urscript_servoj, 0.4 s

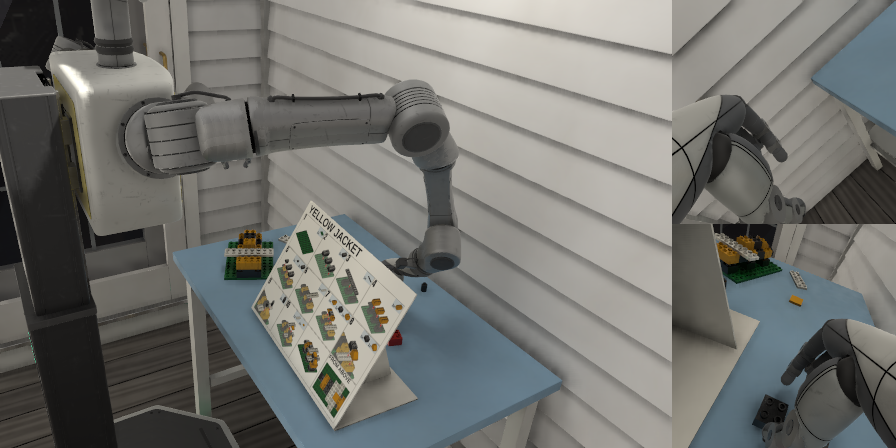R joints 92 40 -141 78 -162 -41 -107, 543 -217 791, -26 4 -97, 13 99 0, 28, tips 14 20 134, 16 82 135, 7 47 80, -11 43 71. L joints -14 87 -15 128 43 -38 44, 470 469 902, 0 0 -100, -98 17 0, 27, tips 14 -21 134, 16 -80 135, 7 -47 80, -11 -43 71. Torso joints 752. Base. Camera -170 -1097 1572, 49 74 -46, 85 -52 6
servoj([1.6065, 0.6958, -2.4584, 1.3683, -2.8233, -0.7084, -1.8699]) # right
rq_move(187) # right
set_thumb([0.014, 0.020, 0.134]) # right
set_index([0.016, 0.082, 0.135]) # right
set_middle([0.007, 0.047, 0.080]) # right
set_ring([-0.011, 0.043, 0.071]) # right
servoj([-0.2531, 1.5248, -0.2669, 2.2265, 0.7531, -0.6599, 0.7626]) # left
rq_move(190) # left
set_thumb([0.014, -0.021, 0.134]) # left
set_index([0.016, -0.080, 0.135]) # left
set_middle([0.007, -0.047, 0.080]) # left
set_ring([-0.011, -0.043, 0.071]) # left
set_torso([0.752])
set_base([0.000, 0.000, 0.0000])

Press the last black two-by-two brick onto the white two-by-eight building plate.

servoj([1.5436, 0.6728, -2.4385, 1.3112, -2.8304, -0.7065, -1.8850]) # right
rq_move(204) # right
set_thumb([0.014, 0.024, 0.134]) # right
set_index([0.016, 0.075, 0.135]) # right
set_middle([0.007, 0.046, 0.080]) # right
servoj([-0.2541, 1.5249, -0.2663, 2.2266, 0.7527, -0.6592, 0.7627]) # left
set_thumb([0.013, -0.021, 0.134]) # left
set_ring([-0.011, -0.044, 0.071]) # left
set_base([0.000, 0.000, -0.0001])
